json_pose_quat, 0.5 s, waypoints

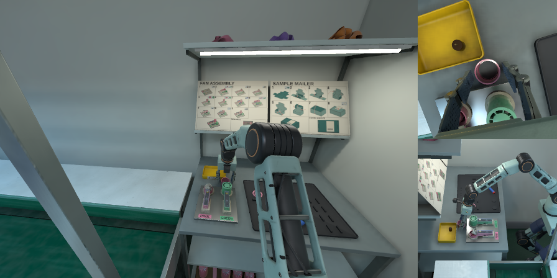R 662 15 37, 24 -3 -97, -14 -99 0, 66. Camera 13 132 604, 91 -3 -42, -3 -100 0
{"arm": {"position": [0.662, 0.015, 0.037], "rotation": [0.007, 0.990, -0.070, 0.120], "gripper": 0.066}}

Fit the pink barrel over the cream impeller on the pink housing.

{"arm": {"position": [0.638, 0.042, 0.105], "rotation": [0.007, 0.974, -0.068, 0.217], "gripper": 0.062}}
